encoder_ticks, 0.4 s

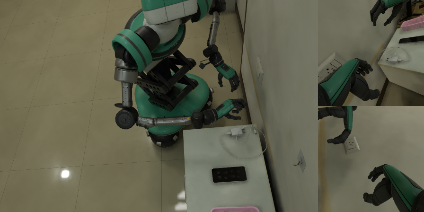R joints 46 42 -46 104 -62 22 68, 585 -8 262, 65 50 -57, -13 82 56, 42, tips 15 17 124, 24 74 126, 6 73 125, -10 40 66, -22 39 60. L joints 5 51 -39 139 -20 -62 76, 401 127 158, 19 -16 -97, -98 -8 -17, 57, tips 15 -10 124, 21 -83 126, 4 -83 125, -12 -84 122, -27 -85 109. Torso joints 68. Camera 946 -612 1410, -50 27 -82, 69 70 -19
2567,2527,1525,3228,1348,2296,2821,42,15,17,124,24,74,126,6,73,125,-10,40,66,-22,39,60,2101,2629,1599,3633,1823,1338,2915,57,15,-10,124,21,-83,126,4,-83,125,-12,-84,122,-27,-85,109,68

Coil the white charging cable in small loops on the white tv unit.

2564,2515,1438,3215,1338,2110,2937,32,15,23,124,24,70,126,6,70,125,-10,40,66,-21,39,59,2099,2647,1592,3625,1813,1351,2939,58,15,-11,125,22,-82,125,4,-83,125,-12,-84,122,-27,-85,109,68
